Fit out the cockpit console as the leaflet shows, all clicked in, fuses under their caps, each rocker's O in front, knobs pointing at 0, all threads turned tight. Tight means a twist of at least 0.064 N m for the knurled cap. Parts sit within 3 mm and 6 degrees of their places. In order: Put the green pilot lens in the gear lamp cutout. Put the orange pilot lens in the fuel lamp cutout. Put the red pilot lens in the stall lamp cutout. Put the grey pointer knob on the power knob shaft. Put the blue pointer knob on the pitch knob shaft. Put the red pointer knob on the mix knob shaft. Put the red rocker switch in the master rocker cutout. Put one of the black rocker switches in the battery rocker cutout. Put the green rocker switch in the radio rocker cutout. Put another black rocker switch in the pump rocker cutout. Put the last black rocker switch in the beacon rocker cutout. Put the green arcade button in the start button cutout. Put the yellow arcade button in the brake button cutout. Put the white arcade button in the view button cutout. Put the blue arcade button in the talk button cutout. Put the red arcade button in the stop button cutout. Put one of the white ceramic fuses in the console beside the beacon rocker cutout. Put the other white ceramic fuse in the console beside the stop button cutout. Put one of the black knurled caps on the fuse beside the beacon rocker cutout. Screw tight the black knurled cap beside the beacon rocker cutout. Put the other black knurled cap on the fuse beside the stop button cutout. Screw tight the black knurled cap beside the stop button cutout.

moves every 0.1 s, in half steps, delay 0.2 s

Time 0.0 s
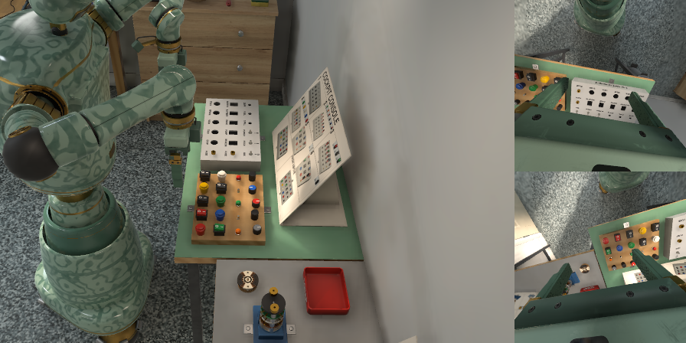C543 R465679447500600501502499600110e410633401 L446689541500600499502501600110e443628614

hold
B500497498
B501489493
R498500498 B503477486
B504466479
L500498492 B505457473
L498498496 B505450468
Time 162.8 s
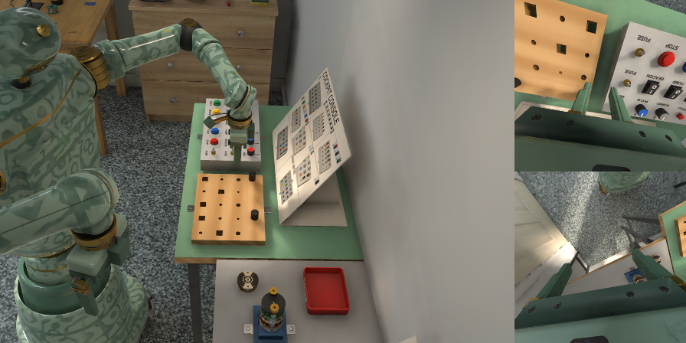C543 R443679369501600501526499597110e378634337 L498728510499600500497500600033e458661569

L519524487
L506518498
L500510502
hold
hold
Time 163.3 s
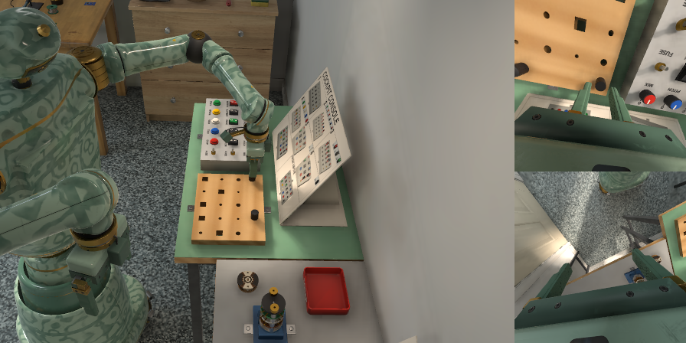C543 R443679369501600501526499597110e378634337 L508733503499600500497500600033e464664559

hold
hold
L498512500
L498522500
L498528502
L498522502
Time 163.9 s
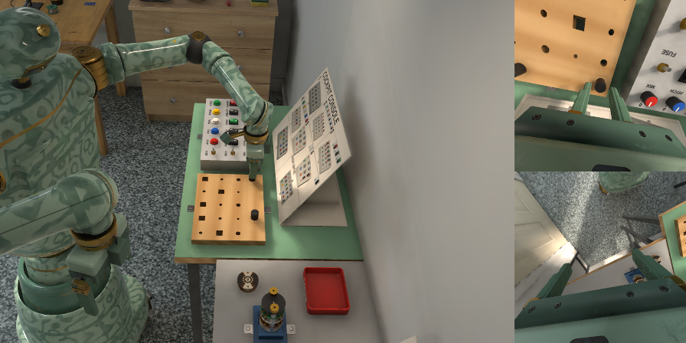C543 R443679369501600501526499597110e378634337 L508735503500600500497500600033e464664559

L498514500
hold
hold
hold
hold
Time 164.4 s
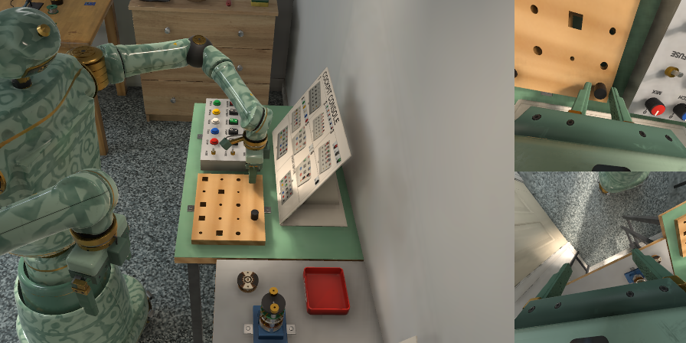C543 R443679369501600501526499597110e378634337 L507739503500600500497500600033e464667559

L500498500500500500497
hold
L500500500500500500497
hold
L498500502500500500497
hold
L498498500500500500497
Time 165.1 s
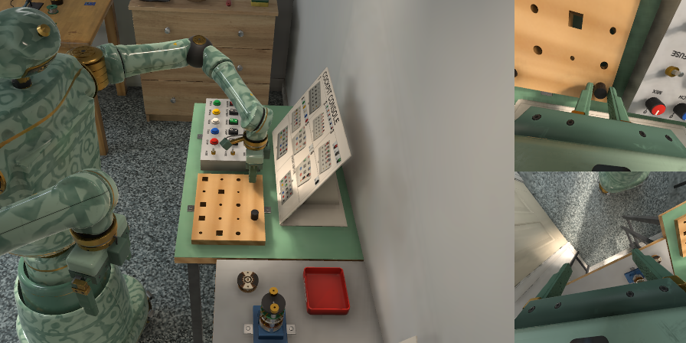C543 R443679369501600501526499597110e378634337 L508739503500600500497500600027e464667559

hold
L500498500500500500497
hold
L500500500500500500497
hold
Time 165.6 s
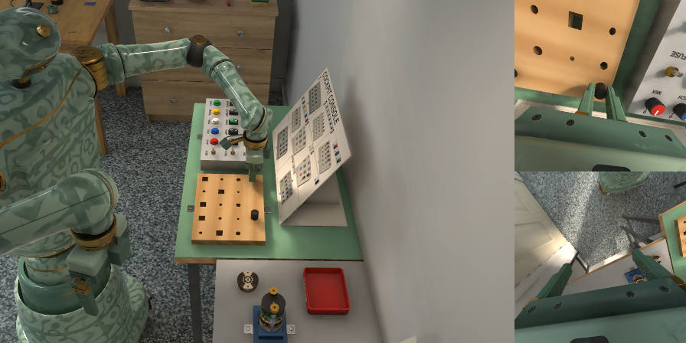C543 R443679369501600501526499597110e378634337 L507739503500600500497500600020e464667559

L498490500500496500500
L498472502500486500500
L494452506500466498500
L487436517500442498500
L477436529500424500500
L468448544500416500500
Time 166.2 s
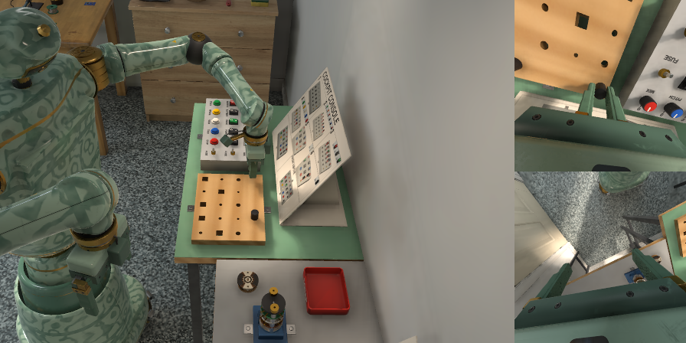C543 R443679369501600501526499597110e378634337 L507734503500600500486500599020e464664560

L459470558500412500500
L451486566500408500500
L451498564500414500500
L457504556500432500500e456496548
L470510540500456502500e469500532
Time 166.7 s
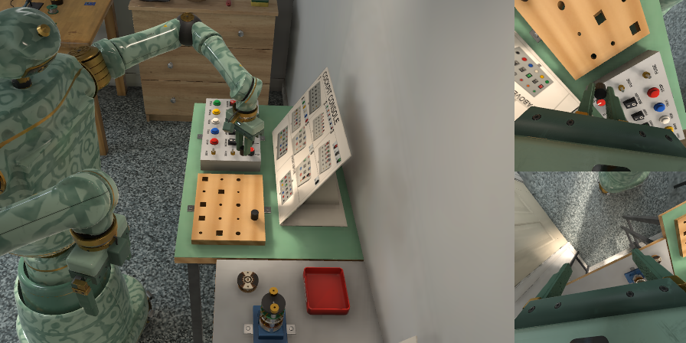C543 R443679369501600501526499597110e378634337 L499723516500600500422501563020e455656573

L483514521502478502500e485500515
L494512508502490500500e496504504
L498506502e500502500
hold
L500500500
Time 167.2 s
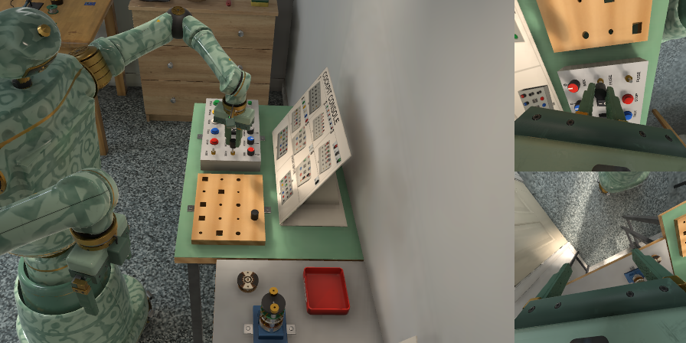C543 R443679369501600501526499597110e378634337 L492725524500600500405500531020e448656580

hold
hold
hold
L498504500
L498508500
L498514500
